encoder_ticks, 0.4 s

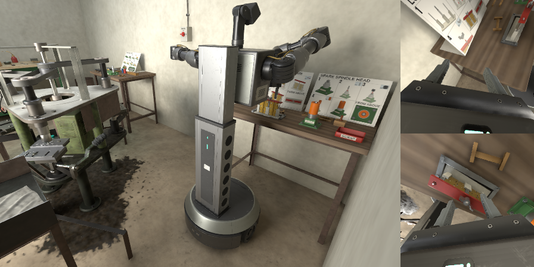R joints 112 9 -108 123 -66 12 -19, 396 -70 933, -1 -1 -100, 67 -74 0, 60. L joints 114 81 -114 130 -37 5 -119, 473 309 1004, 47 -61 -63, -88 -31 -36, 79. Torso joints 685. Base. Camera -941 -677 1330, 65 62 -44, 69 -72 0
3326,2146,816,3447,1299,2179,1830,60,3345,2972,750,3522,1631,2107,697,79,685,0,0,2048

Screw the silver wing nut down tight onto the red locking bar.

3382,2169,856,3463,1285,2249,1836,60,3345,2972,750,3523,1631,2106,698,79,685,0,0,2048
